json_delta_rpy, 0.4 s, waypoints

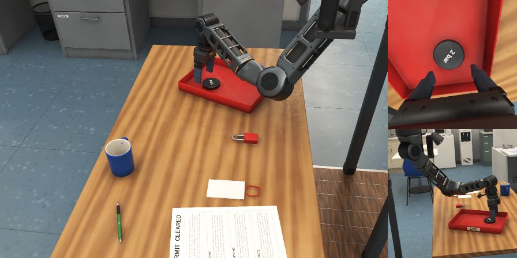R 801 -114 49, 9 -4 -99, 39 92 0, 85. Camera 616 1210 872, 14 -76 -64, -99 -14 -4

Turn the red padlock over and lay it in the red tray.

{"arm": {"position": {"x": 4.1, "y": 40.7, "z": 50.0}, "rotation": {"roll": -16.3, "pitch": -8.4, "yaw": 32.3}, "grip": 0.85}}
